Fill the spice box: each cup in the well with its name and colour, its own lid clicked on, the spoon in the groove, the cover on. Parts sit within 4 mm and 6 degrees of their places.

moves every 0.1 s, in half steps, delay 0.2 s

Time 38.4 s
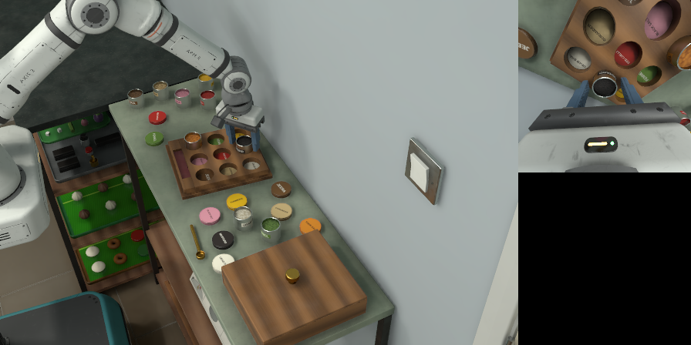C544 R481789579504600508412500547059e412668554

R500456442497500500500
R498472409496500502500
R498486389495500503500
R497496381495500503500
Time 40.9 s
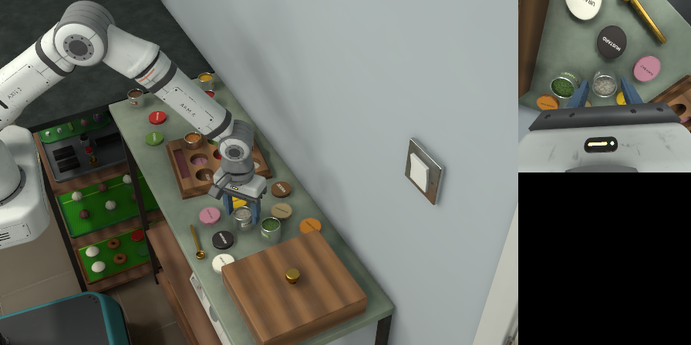C544 R481792518500600500411500546059e414667524

hold
R500498500500500500500
hold
hold
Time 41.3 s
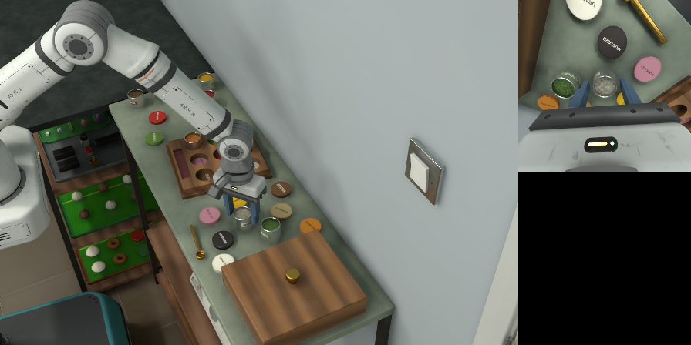C544 R481792518500600500411500546047e414667524

hold
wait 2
R500476503
R500452510
R500426528
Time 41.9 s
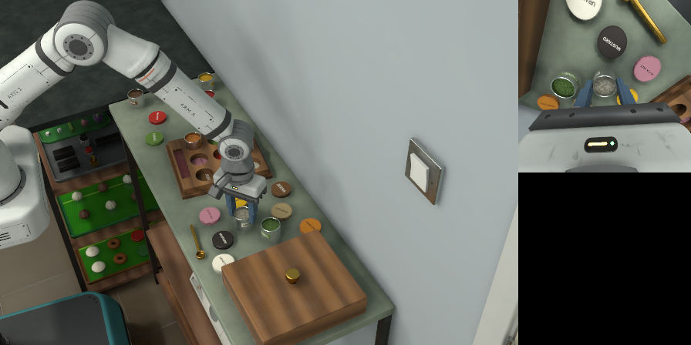C544 R481790518500600500411500546043e414666524

R502422550
R508432577
R510454597
R512476614
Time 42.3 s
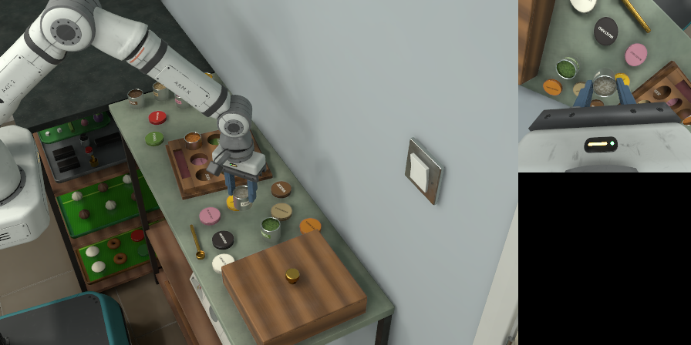C544 R482776527500600500411500547043e408659529

R511490618
R513498620
R512504614
R509510591
